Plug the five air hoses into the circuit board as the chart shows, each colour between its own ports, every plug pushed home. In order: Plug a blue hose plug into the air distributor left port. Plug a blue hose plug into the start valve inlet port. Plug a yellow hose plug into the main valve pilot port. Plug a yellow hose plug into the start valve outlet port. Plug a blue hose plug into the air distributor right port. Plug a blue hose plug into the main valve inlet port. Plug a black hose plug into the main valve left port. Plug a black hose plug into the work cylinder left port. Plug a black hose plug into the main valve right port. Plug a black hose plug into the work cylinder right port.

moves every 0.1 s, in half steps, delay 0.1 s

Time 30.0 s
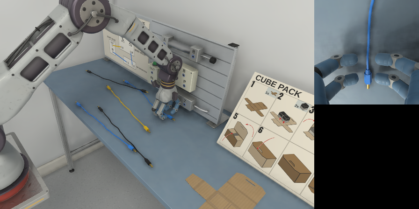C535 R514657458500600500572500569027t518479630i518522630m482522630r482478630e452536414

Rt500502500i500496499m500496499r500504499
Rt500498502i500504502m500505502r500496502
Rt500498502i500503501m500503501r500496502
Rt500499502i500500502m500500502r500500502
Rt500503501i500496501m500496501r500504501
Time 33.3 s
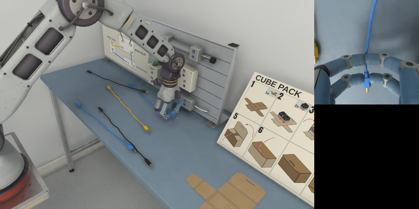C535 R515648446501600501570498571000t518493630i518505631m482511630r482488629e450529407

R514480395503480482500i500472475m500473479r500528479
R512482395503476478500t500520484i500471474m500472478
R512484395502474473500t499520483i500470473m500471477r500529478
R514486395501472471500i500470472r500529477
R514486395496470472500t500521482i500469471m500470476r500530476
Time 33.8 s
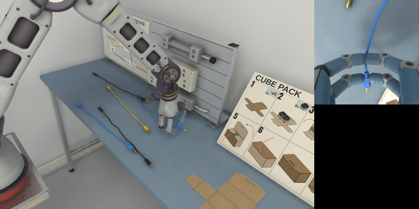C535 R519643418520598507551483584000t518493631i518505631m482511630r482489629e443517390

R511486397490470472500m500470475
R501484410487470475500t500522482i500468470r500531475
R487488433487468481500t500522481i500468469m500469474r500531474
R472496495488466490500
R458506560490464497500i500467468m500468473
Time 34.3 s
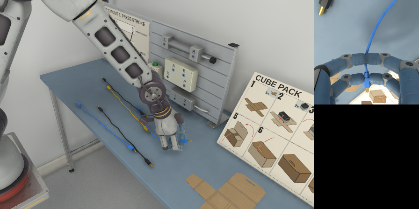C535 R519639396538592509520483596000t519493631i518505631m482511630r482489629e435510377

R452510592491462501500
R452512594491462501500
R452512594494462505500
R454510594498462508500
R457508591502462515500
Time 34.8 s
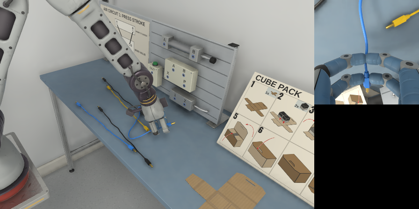C535 R506642420532594515485489598000t519493631i518505631m482511630r482488629e431509385

R458508587507464525500
R459508586513464533500
R459506586518464537500
R462506587522466538500
R469508587524468537500
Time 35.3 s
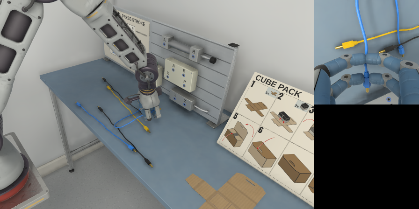C535 R494644444500595531458472586000t519493630i518505632m482511630r482488629e436513393

R498510573525470535500
R534510553522472530500
R560510523518478522500
R571506501512484514500i500467467
R562502503508490507500
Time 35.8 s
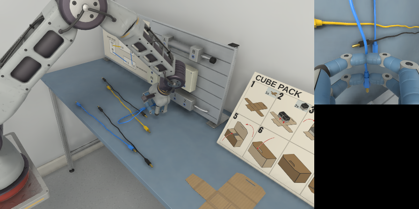C535 R497646459468585543449447568000t519494630i518505632m482511630r482488630e453529400

R544502514
R523502513503498499500
hold
hold
hold
R506498506
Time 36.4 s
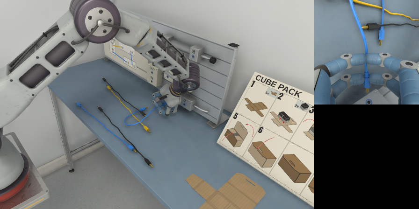C535 R507646460464582544447443563000t519494630i518505632m482511630r482488630e461537401

R511498512
R512500514
R515500513
R515500513
R513500512
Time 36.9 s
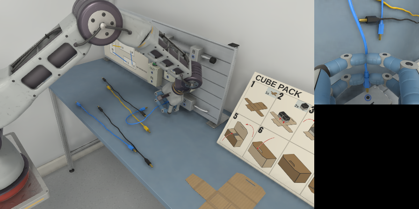C535 R510646463464582544447443563000t519494630i518505632m482511630r482488630e462539402

R511498512
R508500509
R505500506
R505500504
R507500504
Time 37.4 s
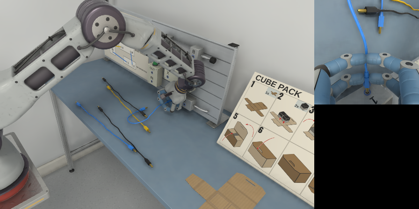C535 R513646466464582544447443563000t519494630i518505632m482511630r482488630e463542404

R505500504
R503500503
Rr500532473
hold
hold
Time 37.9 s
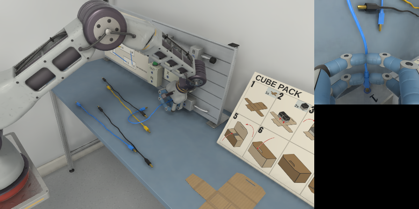C535 R513646467464582544447443563000t519494630i518505632m482511630r482488630e464543404

R506500506
R513500512
R515500513503500499500
R513500512503502497500
R515500513503504497500
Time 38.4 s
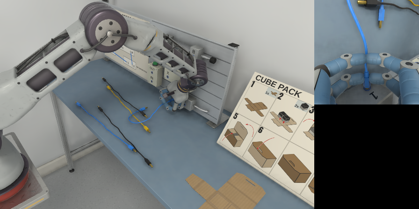C535 R515646468464582545447443563000t519494630i518505632m482511630r482488630e465544405

R514500515503504497500
R513500512
hold
R505500504
R502500501
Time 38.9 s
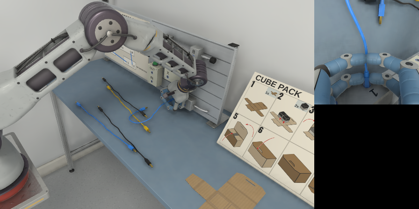C535 R516646469466582547448442563000t519494630i518505632m482511630r482488630e465544405

hold
R501500503
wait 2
R500500500t499519485i500471472m500472477r500529477
Rt499505494i500487487m500486490r500514490
Rt500488500i500511497m500506499r500495499
R500500500t500481502i500520499m500514501r500487501
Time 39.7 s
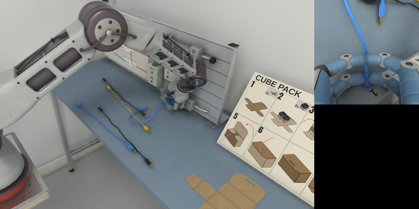C535 R516646469466582547447443563000t518493630i518505632m482511630r482488630e464544404

Rt500479504i500523500m500516501r500485501
R501496496t500488502i500515501
R503480484t500497500i500505501m500505501r500495501
R505464470499498497500t500502499m500501500r500499500
R495466461498492485500m500499500r500501500
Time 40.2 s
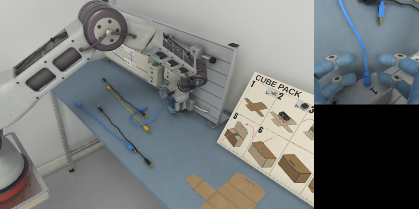C535 R516644467466582547448443563037t519473632i518526630m482526631r482474630e464543403

R482480459497486470500i500499500
R477488466492484458500
R479494479488486450500
R481498486486486450500
R481498488485484449500
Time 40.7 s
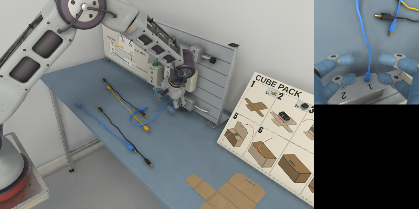C535 R513639458488591540427465558034t518475631i518525631m482525631r482475630e451527399

R480500490482482450500
R479498493481480452500
R478498495480474456500
R474496496480468462500
R471496497481460473500
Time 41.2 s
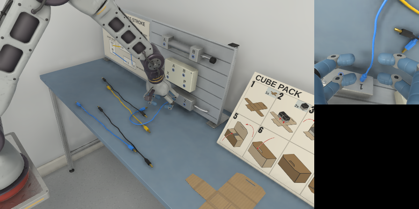C535 R509639455524594526411511543034t518475631i518525631m482525631r482475630e436516400

R469496499483452482500
R466498500483450488500
R466498502481450494500
R468500502476454503500
R472502502470458509500
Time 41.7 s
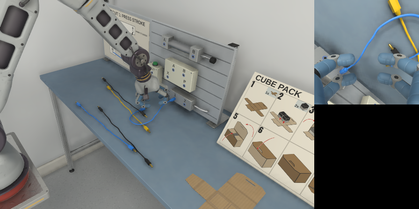C535 R500638455529593523405530498034t518475631i518525631m482525631r482475630e429512400

R474508504468460515500
R475514505467462519500
R480520504471468520500
R484524503476472518500
R491528501484478512500
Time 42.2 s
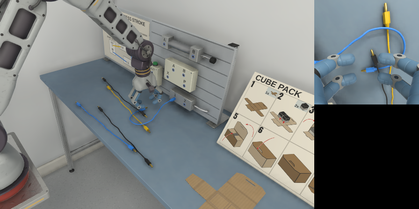C535 R493641455509600503410510457034t518475631i518525631m482525631r482475630e432516406

R497530501491484508500
R499518502
hold
R500500500
hold
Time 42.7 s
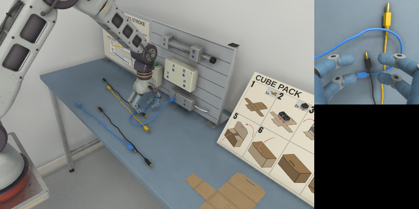C535 R491646455503600496416500446034t518475631i518525631m482525631r482475630e436521410

R501504498t500501500i500498500m500498500r500502500
R499520496500498500500t500504500i500496500m500496500r500504500
R500538494500496500500t500505497i500491496m500491496r500509496
R499544496500496500500t500500499i500499500m500499500r500501500
R499542496t500499500i500499500m500499500r500501500
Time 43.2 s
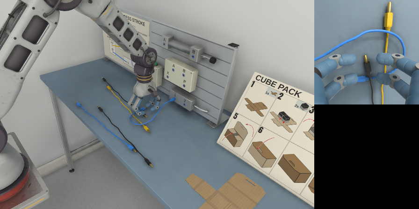C535 R491651454503600496417500445027t518478630i518521630m482522630r482479630e437522411

R501534498t500506498i500489496m500490496r500510496
R500526500t500500501i500501501m500500501r500500501
R500514500t500502500i500499500m500498500r500502500
Rt500498502i500506503m500506503r500494503
Rt500499501i500504501
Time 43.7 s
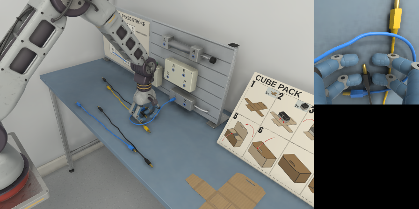C535 R491659454503600496417500444021t518480630i518517629m482517629r482483629e440526414

Ri500503501m500506503
Rt500502500i500500501m500504502
Rt500506500i500496500m500498502r500503501
Rt500506500i500495500m500497501r500504501
Rt500505500i500495500m500496501
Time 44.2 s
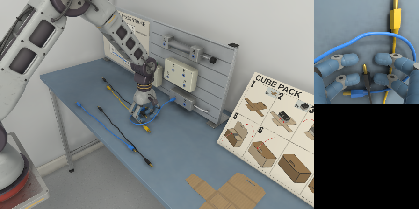C535 R491659454503600496417500444022t518481630i518520631m482519629r482481630e440526414

Rt500503500i500495500m500496501r500504500
Rt500502500i500495500m500496501r500504500
Rt500502500i500495500m500496501r500504501
Rt500503500i500495500m500496501r500504501
Rt500503500i500495500m500501501r500499500
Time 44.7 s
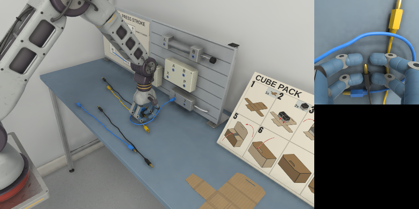C535 R491659454503600496417500444009t518487631i518512631m482514630r482486630e440526414

Rt500504500i500495500m500501500r500499500
Rt500504500i500495500
Rt500504500i500495500
Rt500504500i500495500
Rt500504500i500494500
